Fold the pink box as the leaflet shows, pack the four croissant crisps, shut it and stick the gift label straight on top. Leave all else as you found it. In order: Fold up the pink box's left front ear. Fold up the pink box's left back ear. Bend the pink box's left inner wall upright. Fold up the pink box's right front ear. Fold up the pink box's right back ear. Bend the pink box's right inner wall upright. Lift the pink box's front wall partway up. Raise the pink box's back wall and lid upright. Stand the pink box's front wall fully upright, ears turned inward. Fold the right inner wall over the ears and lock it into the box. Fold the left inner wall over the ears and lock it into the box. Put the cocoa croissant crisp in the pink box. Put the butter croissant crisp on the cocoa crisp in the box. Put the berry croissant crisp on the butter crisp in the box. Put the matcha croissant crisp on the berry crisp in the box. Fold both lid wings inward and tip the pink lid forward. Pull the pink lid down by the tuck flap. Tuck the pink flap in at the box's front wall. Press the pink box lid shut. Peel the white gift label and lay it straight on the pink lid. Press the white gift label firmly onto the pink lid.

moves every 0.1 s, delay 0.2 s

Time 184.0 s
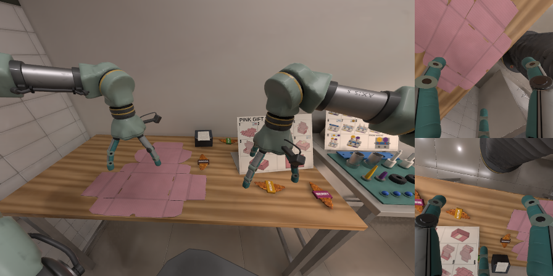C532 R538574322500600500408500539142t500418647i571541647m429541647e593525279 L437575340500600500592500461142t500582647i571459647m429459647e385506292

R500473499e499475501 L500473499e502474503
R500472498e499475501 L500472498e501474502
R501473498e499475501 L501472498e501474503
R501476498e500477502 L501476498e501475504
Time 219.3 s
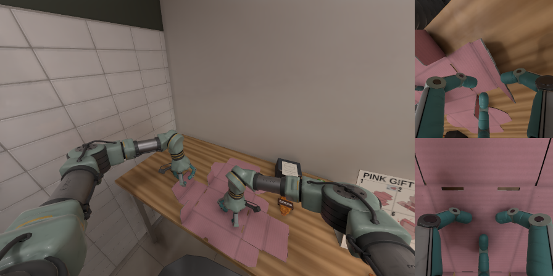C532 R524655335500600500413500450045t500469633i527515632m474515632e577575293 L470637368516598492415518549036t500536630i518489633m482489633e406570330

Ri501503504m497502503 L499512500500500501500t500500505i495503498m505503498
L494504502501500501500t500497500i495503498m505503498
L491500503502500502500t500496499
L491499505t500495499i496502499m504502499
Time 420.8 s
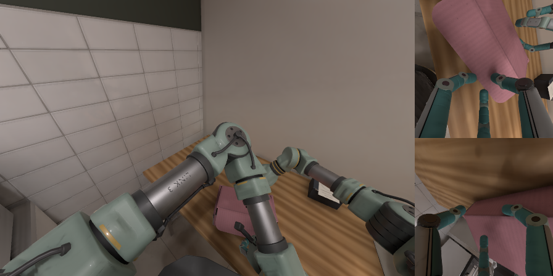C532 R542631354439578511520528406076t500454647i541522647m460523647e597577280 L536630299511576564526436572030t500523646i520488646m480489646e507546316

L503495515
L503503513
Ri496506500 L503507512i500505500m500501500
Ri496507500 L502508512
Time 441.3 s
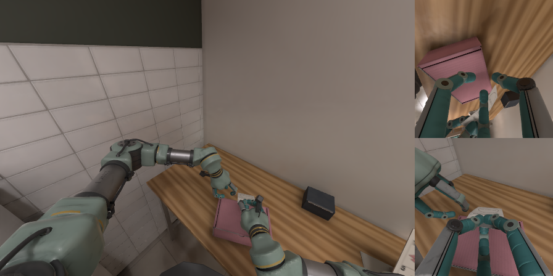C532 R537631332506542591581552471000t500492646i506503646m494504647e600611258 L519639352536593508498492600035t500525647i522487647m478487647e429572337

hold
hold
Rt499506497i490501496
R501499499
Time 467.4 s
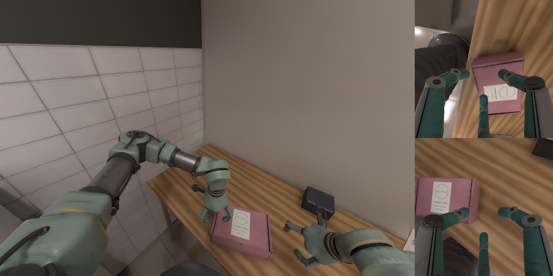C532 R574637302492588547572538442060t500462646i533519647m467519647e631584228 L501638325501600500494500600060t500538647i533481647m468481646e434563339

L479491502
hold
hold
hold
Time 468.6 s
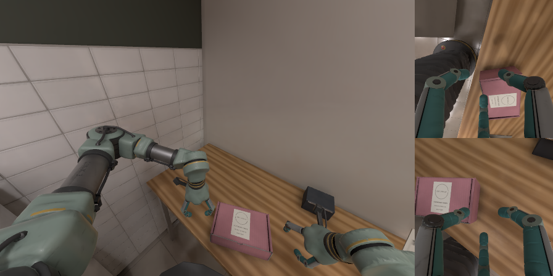C532 R574637302492588547572538442060t500462646i533519647m467519647e631584228 L487632328500600500494500600060t500538647i533481647m468481646e418558335

hold
hold
hold
hold
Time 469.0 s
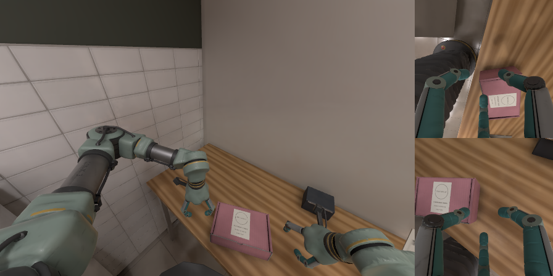C532 R574637302492588547572538442060t500462646i533519647m467519647e631584228 L487632328500600500494500600060t500538647i533481647m468481646e418558335

hold
hold
hold
hold
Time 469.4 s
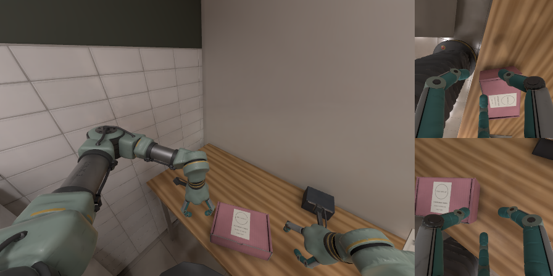C532 R574637302492588547572538442060t500462646i533519647m467519647e631584228 L487632328500600500494500600060t500538647i533481647m468481646e418558335

done
